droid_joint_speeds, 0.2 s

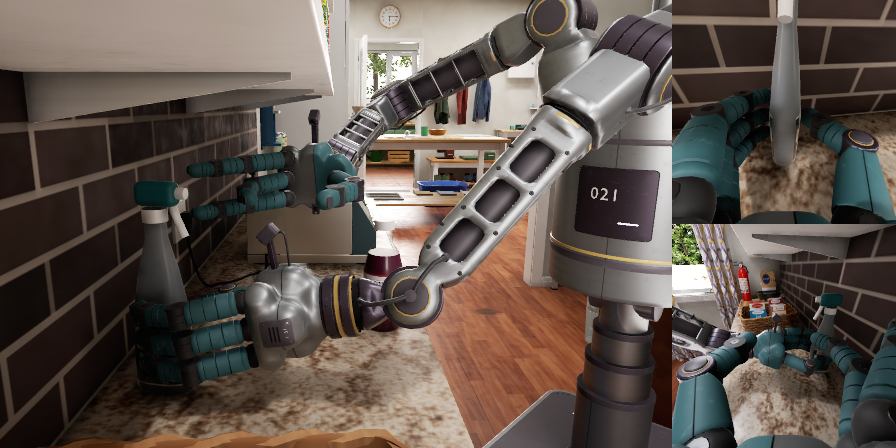R joints 88 91 67 108 37 11 -65, 777 -294 255, 85 53 -7, 53 -85 -1, 95, tips 0 -63 232, 37 164 207, 0 60 235, -37 164 206. L joints -4 104 4 39 -70 -42 114, 986 -316 96, 59 -79 -17, -80 -60 1, 50, tips 0 43 232, 37 -32 235, 0 -36 235, -37 -37 234. Torso joints 224. Camera 1314 350 398, -69 -69 -22, -71 71 0

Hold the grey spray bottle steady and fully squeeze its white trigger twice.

[0.00, 0.00, 0.00, 0.00, 0.00, 0.00, 0.00, 0.53, 0.000, 0.000, 0.000, 0.000, 0.000, 0.000, 0.000, 0.000, 0.000, 0.000, 0.000, 0.000, 0.00, 0.00, 0.00, 0.00, 0.00, 0.00, 0.00, 0.74, 0.000, 0.000, 0.000, 0.000, -0.005, 0.001, 0.000, 0.000, 0.000, 0.000, 0.000, 0.000, 0.000]
